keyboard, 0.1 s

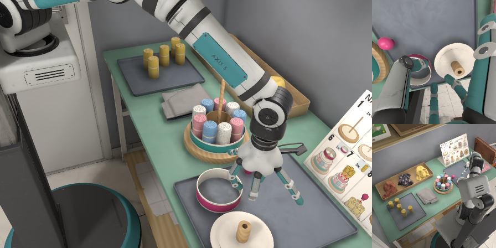R 192 652 538, 0 100 1, -75 0 -66, 49, tips 0 -32 147, 113 -37 129, 19 26 147, -19 26 146, -108 -35 133. Base. Camera 1574, 2 65 76, 100 -3 0

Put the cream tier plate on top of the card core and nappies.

> a6 f6 s21 x1
